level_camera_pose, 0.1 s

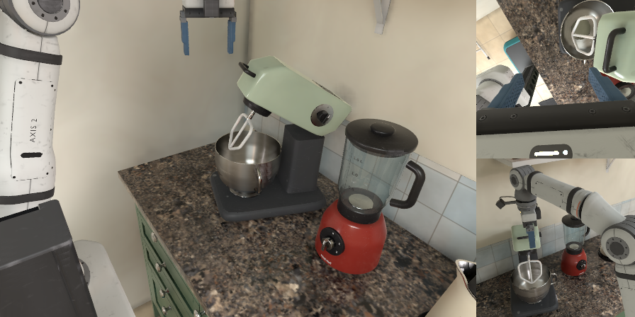R -64 206 815, 0 100 0, 96 0 26, 96. Camera 690, 2 54 84, 100 -3 0
R484551454500600500596500526096

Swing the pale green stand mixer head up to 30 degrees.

R481552452499600499596501527110
